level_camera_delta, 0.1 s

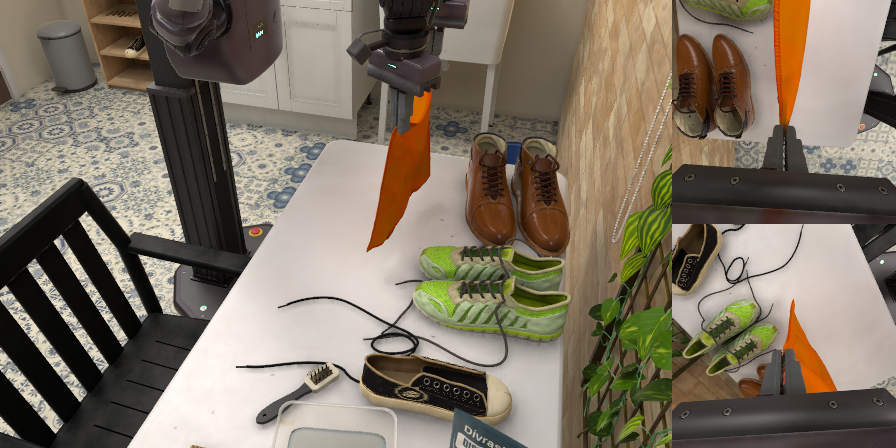R 94 450 811, 0 100 0, -66 0 75, 2. L 179 452 1063, -2 100 -6, -95 0 32, 2. Camera 775, -2 63 78, 100 2 0

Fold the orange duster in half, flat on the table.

R500500500500500500503 L500500500500500500498
